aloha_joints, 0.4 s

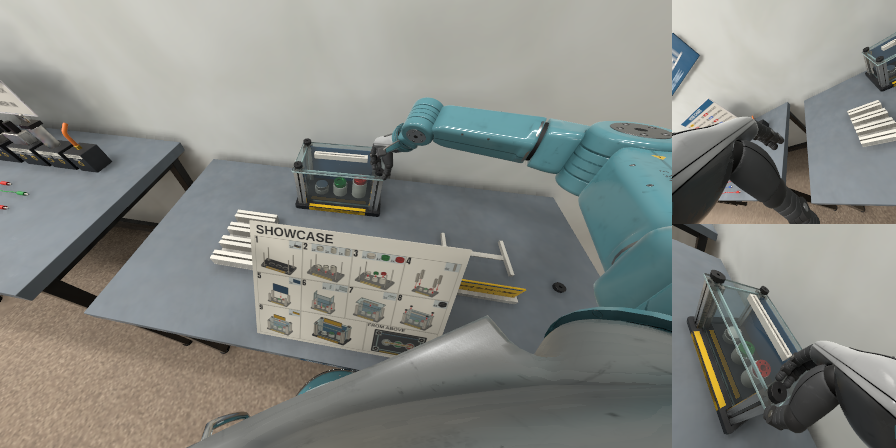R joints 82 57 -86 92 56 -56 48, 586 -332 964, -1 -1 -100, 100 -5 -1, 36, tips 15 21 124, 24 72 125, 7 72 125. L joints 67 70 -18 118 77 -105 34, 423 377 1213, 0 0 -100, -100 0 0, 96, tips 15 12 123, 21 -106 124, 4 -106 125. Torso joints 341. Base. Head -20 52. Camera 127 -26 1390, 58 -21 -79, -34 -94 0
[1.171, 1.220, -0.314, 2.064, 1.349, -1.835, 0.594, 1.00, 0.015, 0.012, 0.123, 0.021, -0.106, 0.124, 0.004, -0.106, 0.125, 1.434, 0.990, -1.498, 1.603, 0.970, -0.977, 0.831, 0.38, 0.015, 0.021, 0.124, 0.024, 0.072, 0.125, 0.007, 0.072, 0.125, 0.341, 0.000, 0.000, 0.000, -0.347, 0.906]

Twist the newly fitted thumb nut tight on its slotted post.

[1.174, 1.219, -0.315, 2.063, 1.348, -1.837, 0.593, 1.00, 0.015, 0.012, 0.123, 0.021, -0.106, 0.124, 0.004, -0.106, 0.125, 1.437, 0.981, -1.472, 1.338, 1.680, -0.835, -0.363, 0.37, 0.015, 0.021, 0.123, 0.024, 0.072, 0.125, 0.007, 0.072, 0.125, 0.340, 0.000, 0.000, 0.000, -0.346, 0.906]
